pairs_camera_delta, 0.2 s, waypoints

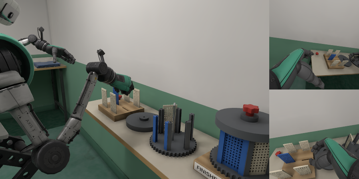R -59 2 912, -10 52 85, 99 -7 16, 22, tips 15 28 125, 23 66 126, 6 65 125, -10 40 66, -22 39 59. L -412 -171 1145, 53 77 -36, -71 18 -68, 96, tips 15 12 123, 21 -106 124, 4 -106 125, -13 -107 122, -28 -104 102. Base. Camera 413, -1 -96 -28

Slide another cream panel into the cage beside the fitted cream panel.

R: position x=-27 y=-4 z=+21 rotation rx=-0.8 ry=-13.4 rz=-3.5 grip=-1 thumb thumb_x=+0 thumb_y=+0 thumb_z=+0 index index_x=+0 index_y=+0 index_z=+0 ring ring_x=+0 ring_y=+0 ring_z=-1 little little_x=+0 little_y=+0 little_z=+0 | L: position x=+0 y=+0 z=+0 thumb thumb_x=+0 thumb_y=+0 thumb_z=+0 index index_x=+0 index_y=+0 index_z=+0 middle middle_x=+0 middle_y=+0 middle_z=+0 ring ring_x=+0 ring_y=+0 ring_z=+0 little little_x=+0 little_y=+0 little_z=+0 | base forward=+0 left=+0 turn_left=+0.0
